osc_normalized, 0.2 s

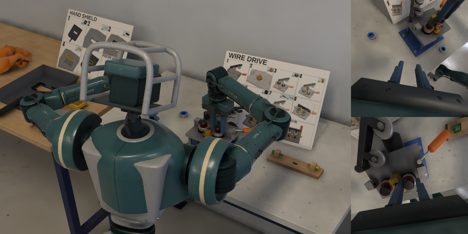R 516 -52 132, -1 -1 -100, -28 -96 1, 32. L 480 185 155, 30 -49 -82, -85 -53 1, 32. Base. Camera -995 -629 1268, 74 37 -56, 41 -91 -6

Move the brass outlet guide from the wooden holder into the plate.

[0.002, -0.011, 0.098, -0.003, -0.006, 0.014, 0.42, 0.000, 0.000, 0.000, 0.000, 0.000, 0.000, 0.42, 0.000, 0.000, 0.000]
